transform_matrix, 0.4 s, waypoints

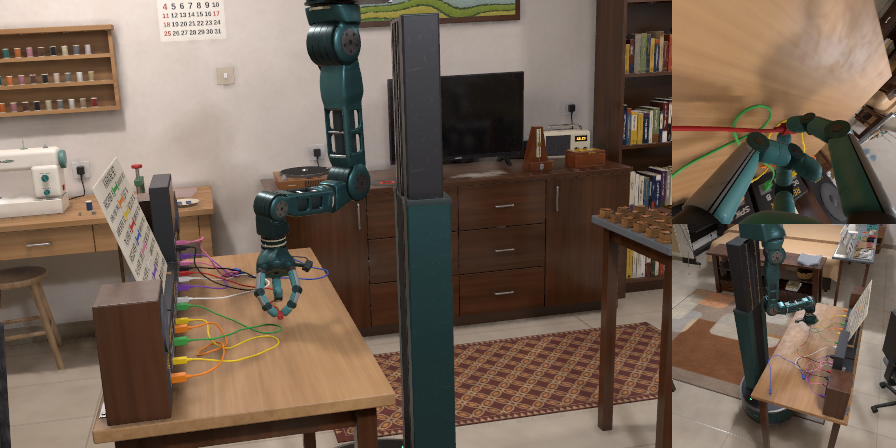R 246 212 45, -4 57 -82, -7 82 57, 20, tips 0 29 105, 11 6 148, -12 7 149. Base. Camera 184 1848 628, -4 -97 -23, -100 6 -5
matrix: -0.997 -0.070 -0.042 0.246 -0.081 0.816 0.572 0.212 -0.005 0.574 -0.819 0.045; gripper: 0.020; thumb: 0.000 0.029 0.105; index: 0.011 0.006 0.148; middle: -0.012 0.007 0.149
base: 0.000 0.000 0.000

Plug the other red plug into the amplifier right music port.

matrix: -0.917 0.320 0.239 0.305 0.399 0.738 0.544 0.141 -0.003 0.594 -0.804 0.069; gripper: 0.005; index: -0.007 -0.004 0.137; middle: 0.006 -0.003 0.137
